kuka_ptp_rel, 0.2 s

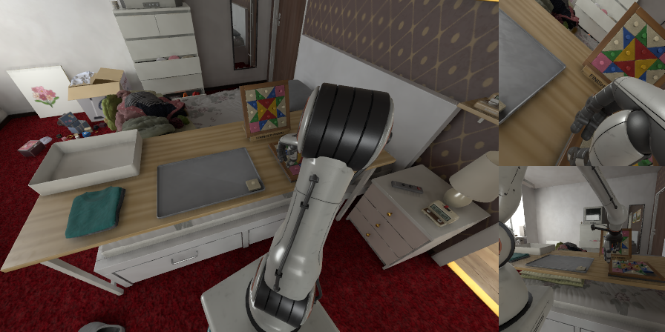R joints 53 14 117 47 39 -102, 481 -363 88, 4 -1 -100, 99 -10 4, 21, tips 21 46 177, 34 88 178, 9 88 178, -14 57 94, -30 55 84. Torso joints 460. Base. Camera 10 114 728, 60 -35 -72, -50 -86 0

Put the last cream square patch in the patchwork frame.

PTP_REL {A1 -3.27, A2 -3.63, A3 4.89, A4 1.55, A5 -0.83, A6 -1.31}
GRIP(21.2)
